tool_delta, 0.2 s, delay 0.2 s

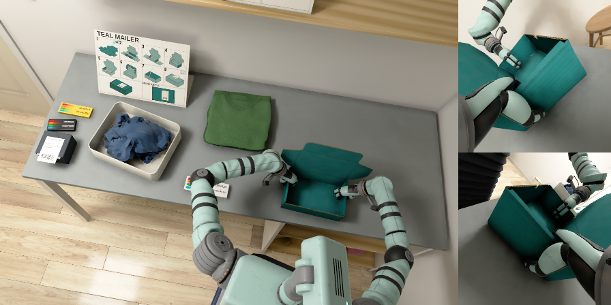R 555 1483 504, 0 100 0, -98 0 22, 7, tips 13 30 103, 17 50 104, 3 51 104. L 324 1476 557, 3 100 0, -98 3 21, 5, tips 13 -27 103, 18 -43 105, 4 -45 104. Base. Camera 1496, 5 90 43, 100 -5 0

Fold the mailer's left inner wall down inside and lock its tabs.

R500500484500500500524t500486501i500516501m500513501 L501501516500500500495t501493498i499506498m500502499 B500500500
